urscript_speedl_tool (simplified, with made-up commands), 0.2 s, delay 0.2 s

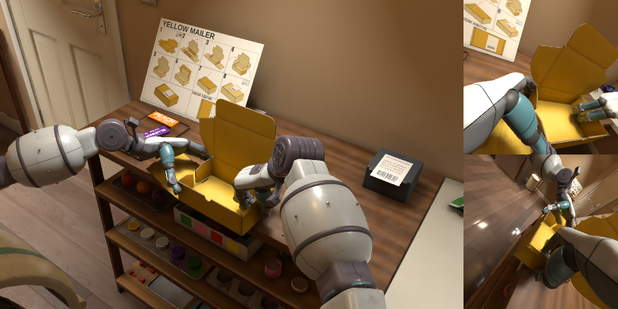R 71 747 784, 17 98 13, -80 6 60, 17, tips 22 42 152, 30 80 154, 6 79 154. L -86 743 908, 65 50 -58, -61 -12 -78, 119, tips 19 20 148, 31 -137 146, 7 -139 151. Base. Camera 1624, 0 59 81, 100 -1 0

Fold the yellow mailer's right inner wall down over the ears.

right: speedl(in_tool([-0.004, -0.002, -0.004, 0.00, 0.00, 0.00]), a=5)
right: rq_move(255)
right: set_thumb([0.001, 0.009, -0.003])
right: set_index([0.000, -0.013, -0.002])
right: set_middle([0.000, -0.007, -0.001])
left: speedl(in_tool([0.000, 0.000, 0.000, 0.00, 0.00, 0.00]), a=5)
left: rq_move(0)
left: set_thumb([0.000, 0.000, 0.000])
left: set_index([0.000, 0.000, 0.000])
left: set_middle([0.000, 0.000, 0.000])
set_base([0.000, 0.000, 0.00])
